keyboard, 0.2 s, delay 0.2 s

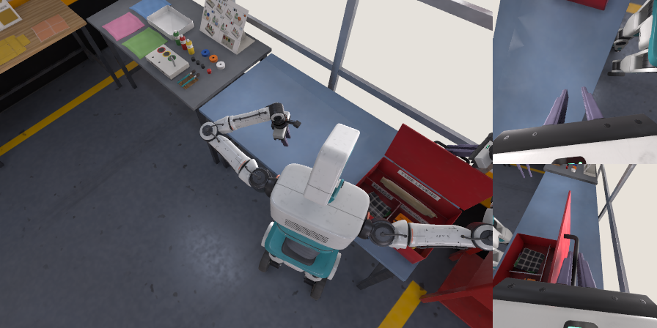R 743 1085 632, -39 74 54, 74 -10 67, 12. L 103 1229 807, 21 97 8, -30 14 -94, 34. Base. Camera 1489, -7 87 48, 100 8 0

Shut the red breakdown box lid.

R> a17 f3 s16 x4
